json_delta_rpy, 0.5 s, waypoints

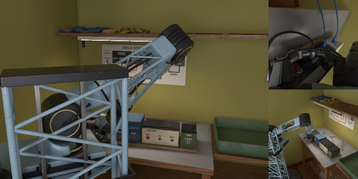R 555 -242 49, 61 32 -73, 47 60 65, 10, tips 0 -18 157, 30 124 158, 0 14 159, -30 122 159. Base. Camera -719 98 636, 88 -40 -24, -41 -91 1

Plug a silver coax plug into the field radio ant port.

{"arm": {"position": {"x": 11.9, "y": -7.6, "z": -2.0}, "rotation": {"roll": -1.8, "pitch": -2.3, "yaw": -1.9}, "grip": 0.00, "thumb": {"thumb_x": 0.0, "thumb_y": 21.3, "thumb_z": -13.2}, "index": {"index_x": 0.0, "index_y": -0.1, "index_z": 0.3}, "middle": {"middle_x": 0.0, "middle_y": -33.2, "middle_z": -24.4}, "ring": {"ring_x": 0.0, "ring_y": 4.5, "ring_z": -4.5}}}
